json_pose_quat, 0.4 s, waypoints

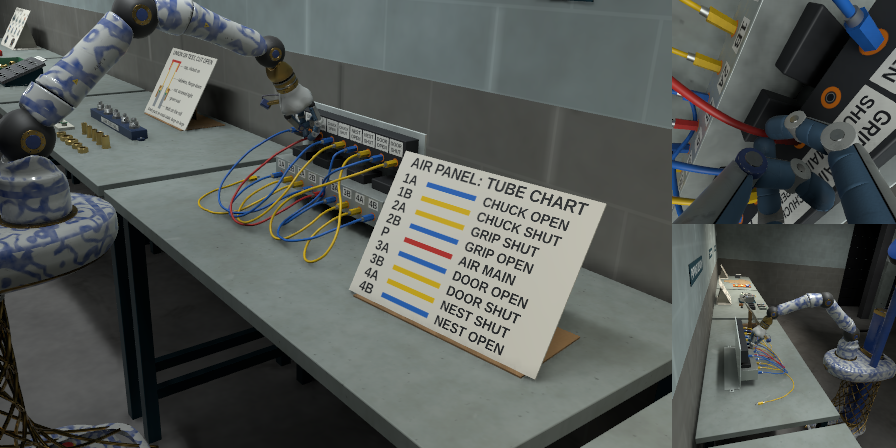R 745 -24 197, 51 -1 -86, 86 0 51, 25, tips 0 29 102, 10 -14 138, -8 -14 137. Base. Camera -236 -1452 609, 56 75 -36, 81 -59 2
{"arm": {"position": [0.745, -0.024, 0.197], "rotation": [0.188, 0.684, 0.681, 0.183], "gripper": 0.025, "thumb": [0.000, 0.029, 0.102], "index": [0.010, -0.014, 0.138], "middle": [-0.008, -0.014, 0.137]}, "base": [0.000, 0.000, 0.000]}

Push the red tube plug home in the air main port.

{"arm": {"position": [0.750, -0.024, 0.195], "rotation": [0.193, 0.683, 0.679, 0.187], "gripper": 0.009, "index": [-0.006, -0.002, 0.135], "middle": [0.009, -0.002, 0.133]}}
